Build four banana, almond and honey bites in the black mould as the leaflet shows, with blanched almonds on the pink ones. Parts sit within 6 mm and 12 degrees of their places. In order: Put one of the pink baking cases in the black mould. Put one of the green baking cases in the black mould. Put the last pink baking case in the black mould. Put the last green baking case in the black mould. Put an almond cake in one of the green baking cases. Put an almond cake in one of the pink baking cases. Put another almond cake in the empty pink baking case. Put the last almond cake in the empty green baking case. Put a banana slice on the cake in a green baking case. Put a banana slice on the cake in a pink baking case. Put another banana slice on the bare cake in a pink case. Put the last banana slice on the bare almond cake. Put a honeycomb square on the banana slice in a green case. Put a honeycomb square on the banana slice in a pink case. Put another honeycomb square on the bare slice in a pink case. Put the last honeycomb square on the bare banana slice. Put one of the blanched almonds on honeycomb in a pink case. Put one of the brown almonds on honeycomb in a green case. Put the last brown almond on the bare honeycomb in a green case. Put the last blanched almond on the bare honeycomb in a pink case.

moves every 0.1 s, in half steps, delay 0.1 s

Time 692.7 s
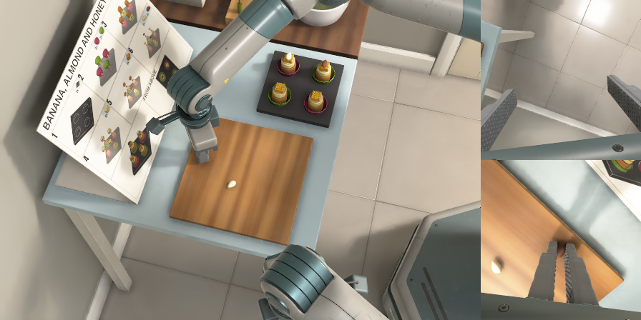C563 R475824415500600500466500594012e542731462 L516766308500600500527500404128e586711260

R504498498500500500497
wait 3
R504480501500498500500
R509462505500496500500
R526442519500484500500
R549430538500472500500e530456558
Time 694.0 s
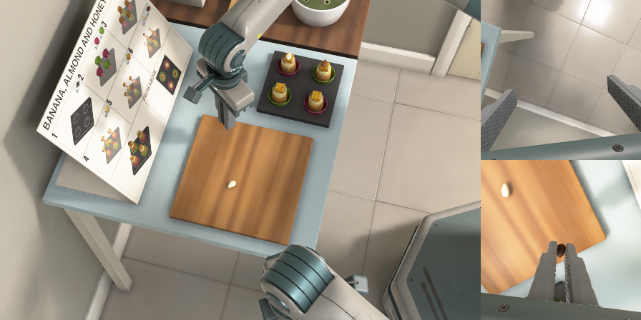C563 R492808429499600500435499576012e553722482 L516765308500600500527500404128e585710260

R621496599500426497500e594516613
R615504594501430499500
R605508584501438499500
R580508564500452497500
R552504541500468497500
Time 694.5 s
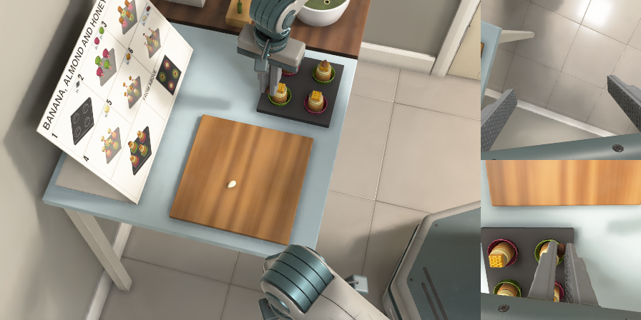C563 R514807449499600500407499536012e573725506 L516765308500600500527500404128e585711260

R528502520
R513500507501494499500
hold
hold
hold
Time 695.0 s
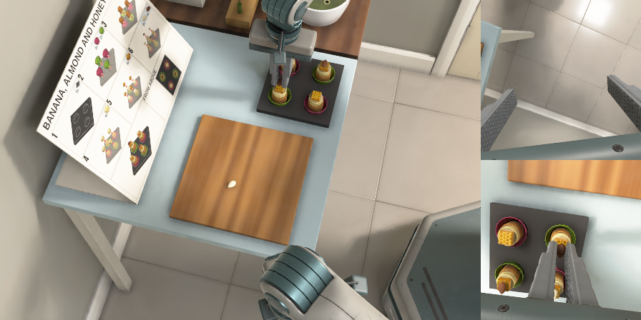C563 R519808453500600500404500527012e580728512 L516766308500600500527500404128e585711260

R503504500501498499500
R501512499500496500500
R501518499
R501518499
R501512499
R501506499
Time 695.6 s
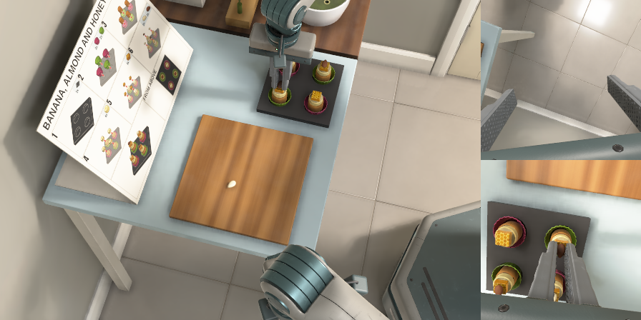C563 R519811453500600500403500525012e579728511 L516766308500600500527500404128e585711260

hold
R503500500500500500515
hold
hold
hold
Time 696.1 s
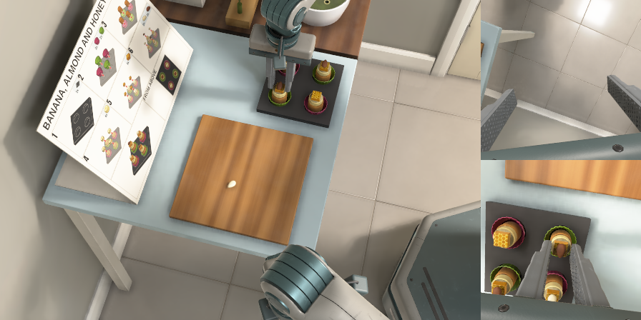C563 R518812453500600500403500525027e579729511 L516766308500600500527500404128e585711260

R503496497
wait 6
R501484499
R503472497500498500500
R500460494501494501500
R497456486501484501500
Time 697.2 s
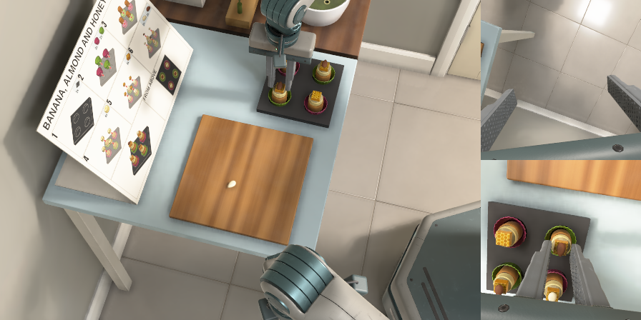C563 R519810453500600500403500525027e579728511 L516766308500600500527500404128e585711260

R486462468500460500500e472476474
R477472448500436500500e456470459
R468484432500414500500
R463490422500400500500
R462496418500392500500
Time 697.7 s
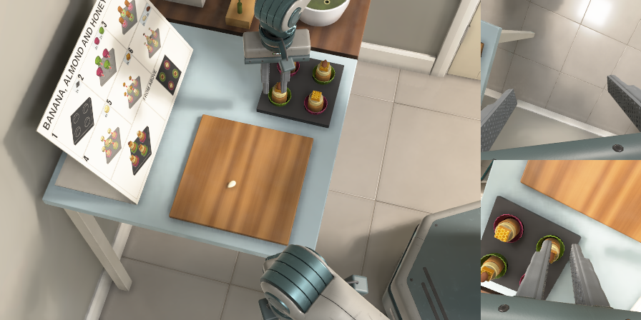C563 R514804444500600500401500488027e574724507 L516766308500600500527500404128e585711260

R460496414500390500500
R460498414499390501500e434488424
R460496414499390501500
R460498414499390501500
R460498414499388501500
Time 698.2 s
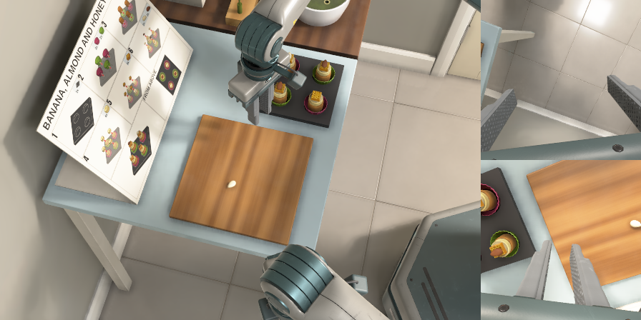C563 R506804427501600500437500422027e561721493 L516766308500600500527500404128e585711260

R459502415500388503500
R459508415500388503500e446508417
R459522415500390503500e449514417
R460536414500390500500e449524411
R463548419500396500500e453534415
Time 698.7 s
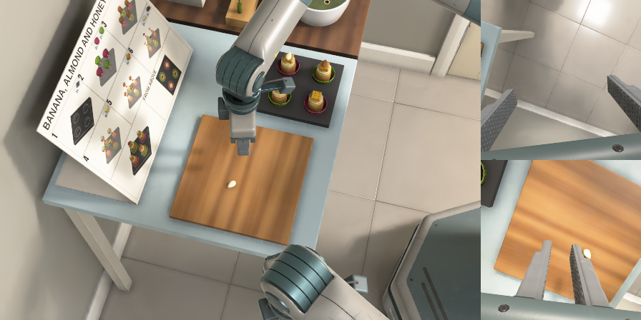C563 R497806410500600500511500401027e551722478 L516766308500600500527500404128e585711260

R468552426499406501500e458536419
R476546444499428501500
R485534464500454503500
R492520482500476503500
R498508493
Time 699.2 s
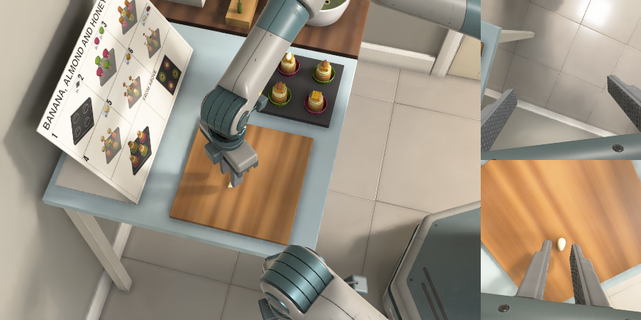C563 R492816398501600500561500420027e543728464 L516766308500600500527500404128e585711260

hold
hold
hold
R503510500500496500500
R503522500500492500500
R503532500500490500500
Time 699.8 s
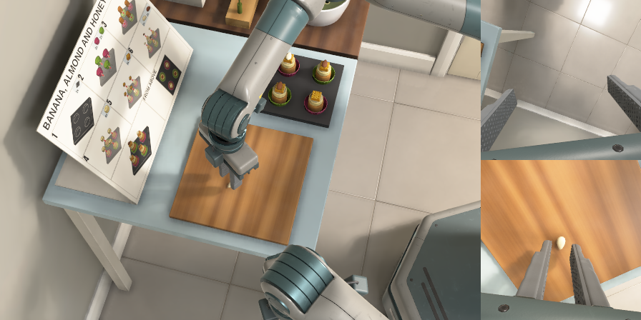C563 R491817397500600500563500422027e543729463 L516766308500600500527500404128e586711260

R504534498500492500500
R503528500
R503518500
R503510500
hold
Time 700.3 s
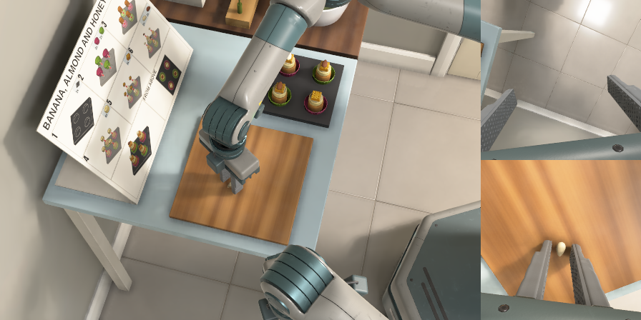C563 R491823397500600500567500425027e542732462 L516766308500600500527500404128e585711260

hold
hold
R501496499500500500483
hold
hold
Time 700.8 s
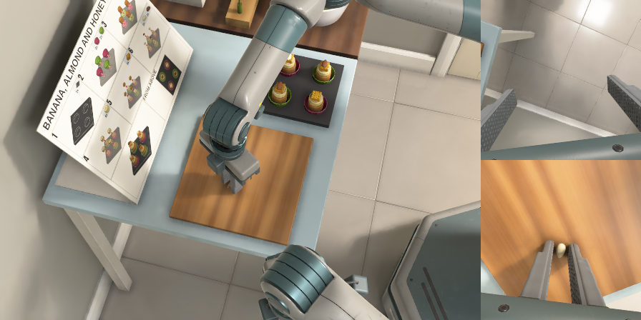C563 R491824397500600500567500425012e542733462 L516766308500600500527500404128e585711260

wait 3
R504482501
R507464504500506500500
R519442515500524500500
R532430530500548500500
R551426551500576500500
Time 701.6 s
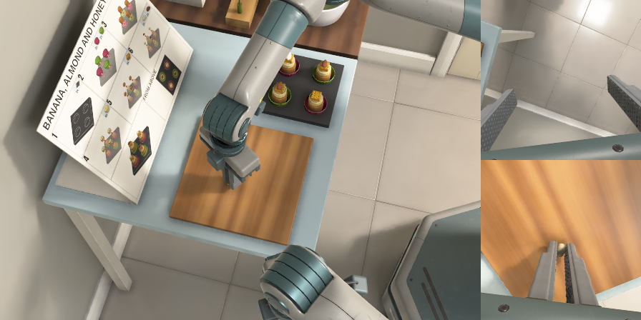C563 R492820398500600500564500423012e543731464 L516766308500600500527500404128e585711260

R564430566500596500500e542458578
R575444575500610500500e549462585
R578460578501616499500e552472585
R580480578500620497500e555486585
R580490578500620497500e558496584
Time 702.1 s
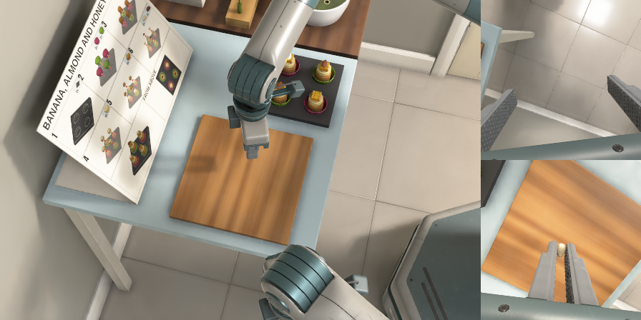C563 R504807411499600500505500400012e552722480 L516765308500600500527500404128e585711260

R582498579500622497500e561500581
R580498581500620497500
R582498579501620499500
R580498578501620499500
R580502578501620499500
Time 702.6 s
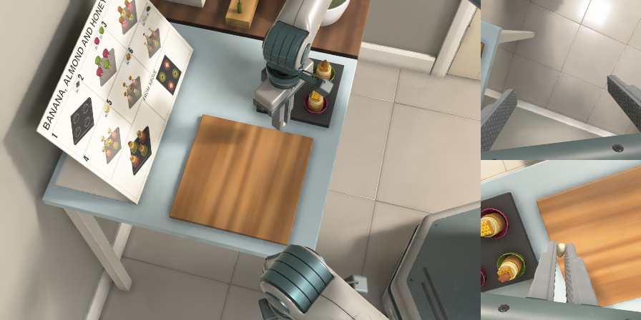C563 R520806427499600500429499430012e565722498 L516766308500600500527500404128e585711260

R579504577500620497500e577524572
R573506574500614497500e577526567
R567506566501604499500e573526560
R553506549501578499500e555526543
R536506531501550499500e535516527
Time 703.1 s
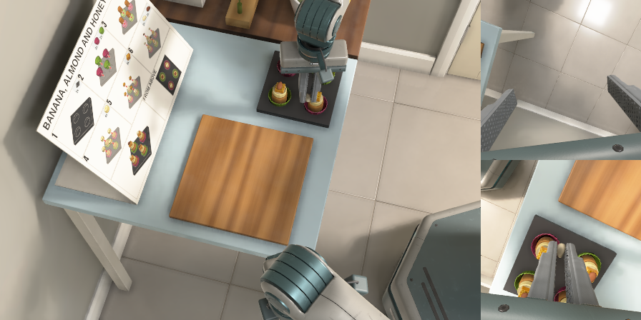C563 R534807443500600500400500504012e582728513 L516766308500600500527500404128e585711260

R519502515501526499500
R509500505
hold
R503498500
hold
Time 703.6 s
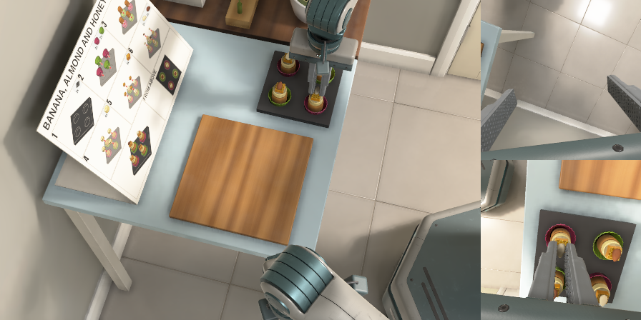C563 R539808447500600500404500527012e586730517 L516766308500600500527500404128e585710260

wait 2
R501504499
R501512499
R501518499
R501518499
R501512499499502501500
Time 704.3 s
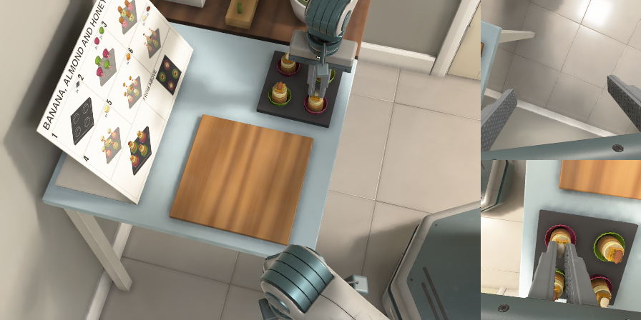C563 R539810447501600500404501527012e586730517 L516766308500600500527500404128e585710260

R501508499
hold
R503500500501500501515
hold
hold
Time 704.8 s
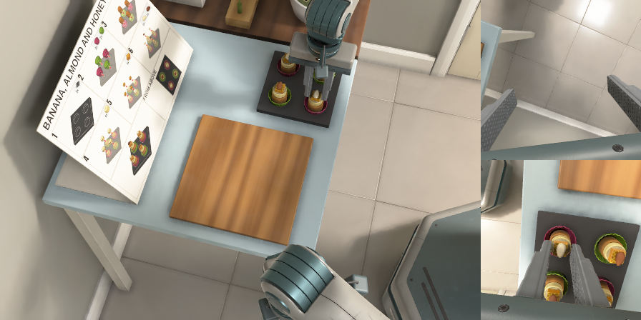C563 R539812447500600500404500528027e586731517 L516766308500600500527500404128e585710260

R503496497500500500500
hold
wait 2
R503484500
R503468500
R500448500500506500500
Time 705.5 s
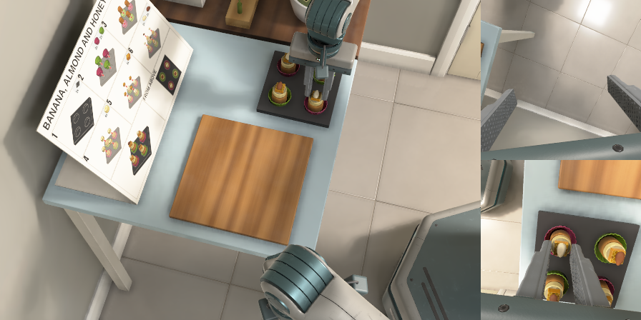C563 R539811447500600500404500528027e586731517 L516766308500600500527500404128e585710260

R500432500500510500500
R500418500500518500500
R499410501500522500533
R497406500500526500500e498468493
R497406500500528500500
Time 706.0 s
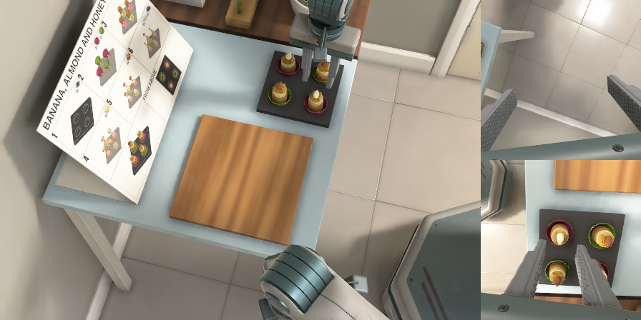C563 R538797447500600500407500537057e588729517 L516766308500600500527500404128e585710260

R497410500501528499500
R499418501501528499500
R497434503501528499500
R497452503500528500500
R499472501500528500500
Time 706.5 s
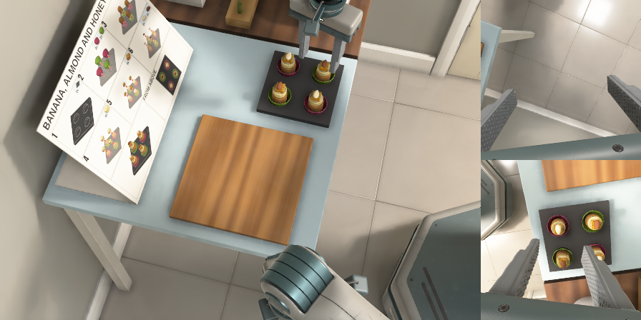C563 R537780448500600500416500555060e588723516 L516765308500600500527500404128e585711260

R497486500500528500500
R497494500500526500500
R497496500500524500500
R499498501501518501500
R500498500501512501500
